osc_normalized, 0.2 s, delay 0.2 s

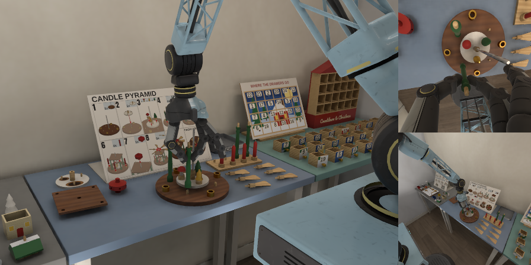R 647 52 144, -2 -7 -100, -18 -98 7, 6, tips 0 -16 175, 30 94 176, 0 14 177, -30 94 176. Camera -199 604 534, 78 -54 -30, -56 -83 3

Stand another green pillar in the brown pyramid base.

[0.007, 0.002, -0.045, -0.013, -0.004, -0.014, 1.00, 0.000, 0.000, 0.000, 0.000, 0.000, 0.000, 0.000, 0.000, 0.000, 0.000, 0.000, 0.000]
